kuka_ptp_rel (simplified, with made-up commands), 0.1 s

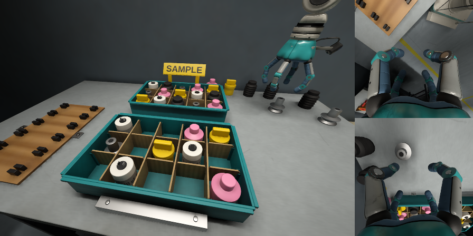R joints 54 91 -70 100 94 -70 -81, 399 -503 117, -1 0 -100, -22 98 0, 79, tips 0 -46 123, 46 0 123, 0 46 123, -46 0 123. L joints 74 86 -74 118 -84 80 -72, 391 365 198, 1 0 -100, -50 -87 0, 56, tips 0 35 123, 35 0 123, 0 -34 123, -35 0 123. Torso joints 524. Base. Head -23 37. Camera 156 -34 282, 74 -31 -60, -39 -92 0

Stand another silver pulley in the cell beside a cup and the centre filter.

R: PTP_REL {A1 -0.59, A2 0.26, A3 -0.41, A4 -2.31, A5 0.92, A6 0.66, A7 -2.91}
R: GRIP(79.9)
L: PTP_REL {A1 0.00, A2 0.01, A3 0.00, A4 0.06, A5 -0.02, A6 -0.01, A7 0.05}
L: GRIP(55.8)
